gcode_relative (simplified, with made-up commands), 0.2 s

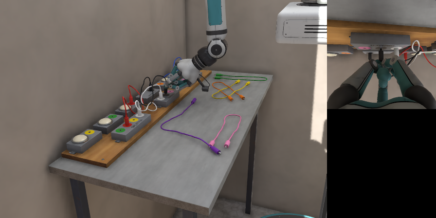R 582 -5 78, 77 13 -62, 42 64 65, 21, tips 0 22 111, -6 5 129, 3 9 144, 15 -17 84, -11 0 144. Base. Camera 78 1074 473, 41 -83 -38, -91 -42 -5

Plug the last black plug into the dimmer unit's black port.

G91 G1 X0.0 Y0.0 Z0.0 A0.0 B0.0 C0.0 S17.3
